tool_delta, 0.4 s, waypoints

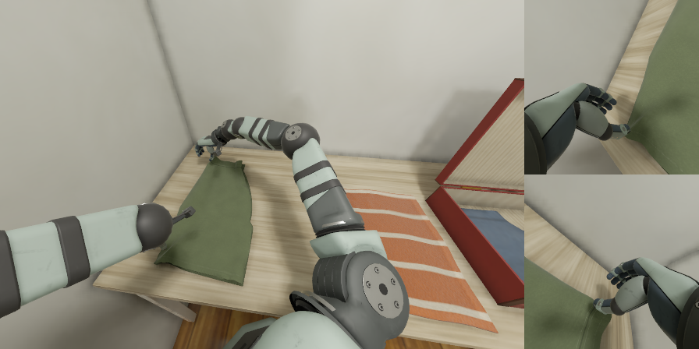R -242 455 596, -24 97 7, -90 -25 36, 40, tips 13 13 104, 18 66 105, 3 66 105, -11 66 102. L -285 459 221, -1 100 0, 86 1 -51, 40, tips 13 -13 105, 17 -66 105, 3 -66 105, -11 -66 102. Base. Head -43 43. Camera 529, 0 69 73, 100 0 0

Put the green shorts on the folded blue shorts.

R499500500500500500499t500500500i500500500m500500500r500500500 L500500500500500500499t500500500i500500500m500499500r500500500 B490509447 E501500
